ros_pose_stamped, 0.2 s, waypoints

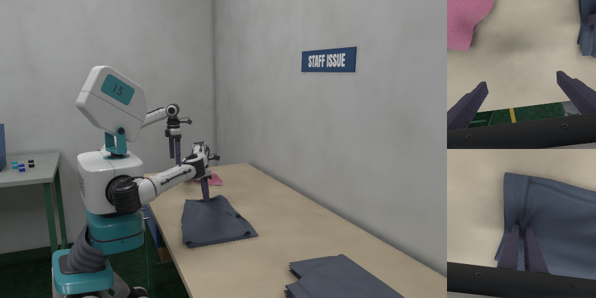R 506 132 819, 10 -1 -99, -12 -99 0, 10. L 438 366 982, 0 0 -100, -13 -99 0, 128. Base. Camera -197 -1429 1441, 45 87 -21, 89 -46 -2
right_pose: {position: {x: 0.5062, y: 0.1318, z: 0.8192}, orientation: {x: 0.997, y: -0.062, z: 0.053, w: 0.004}}
right_gripper: {position: 0.0098}
left_pose: {position: {x: 0.4376, y: 0.3664, z: 0.9820}, orientation: {x: 0.998, y: -0.063, z: 0.000, w: 0.001}}
left_gripper: {position: 0.1280}
base: {forward: 0.0000, left: 0.0000, turn_left: 0.000}

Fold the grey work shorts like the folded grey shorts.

right_pose: {position: {x: 0.5040, y: 0.1151, z: 0.8704}, orientation: {x: 0.997, y: -0.061, z: 0.052, w: 0.002}}
right_gripper: {position: 0.0027}
left_pose: {position: {x: 0.4376, y: 0.3664, z: 0.9813}, orientation: {x: 0.998, y: -0.063, z: 0.000, w: 0.001}}
base: {forward: -0.0004, left: 0.0000, turn_left: 0.000}
